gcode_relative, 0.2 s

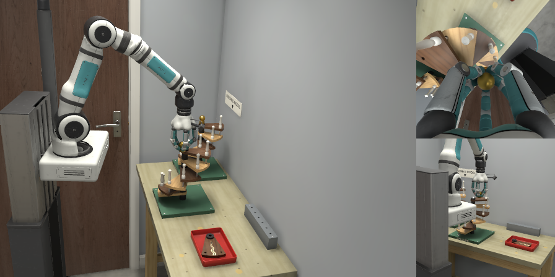R 482 156 301, 0 0 -100, -99 13 0, 17, tips 0 -15 145, 15 -5 146, 10 14 146, -9 14 146, -15 -5 146. Base. Camera 409 -1472 1017, 10 92 -38, 99 -8 7

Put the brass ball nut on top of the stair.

G91 G1 X9.2 Y40.6 Z11.9 A0.0 B0.1 C10.3 S1.9
